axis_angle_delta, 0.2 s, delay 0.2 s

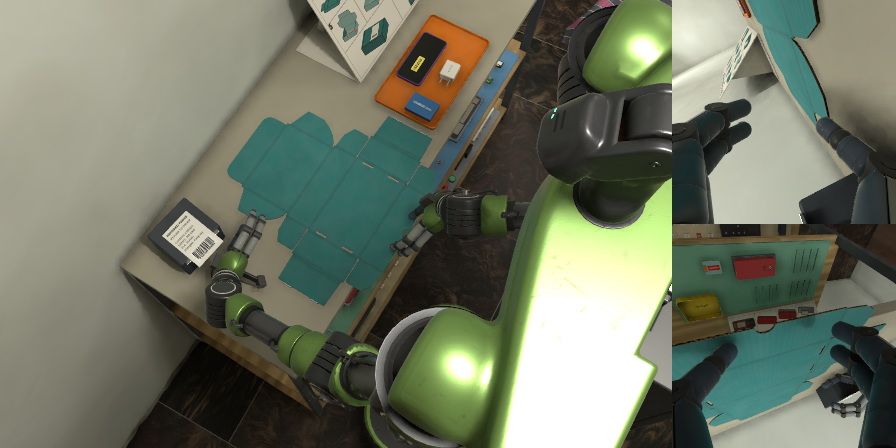R 307 -152 836, 44 37 -82, -18 93 33, 86, tips 0 -52 145, 12 51 147, -12 51 147. L 610 21 855, 27 -94 -20, 43 31 -85, 59, tips 0 38 145, 12 -38 147, -12 -38 147. Base. Camera 83 360 2325, 23 -28 -93, -84 -54 -5

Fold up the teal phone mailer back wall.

right position: 0.0 0.1 -1.0; rotation: 0.76 0.57 0.30 0.2; gripper: 8.6; thumb: 0.0 0.0 0.0; index: 0.0 0.1 0.0; middle: 0.0 0.1 0.0
left position: 0.0 -0.1 0.0; rotation: 0.11 -0.99 -0.10 0.4; gripper: 5.9; thumb: 0.0 0.0 0.0; index: 0.0 0.0 0.0; middle: 0.0 0.0 0.0
base: 0.0 0.0 0.0
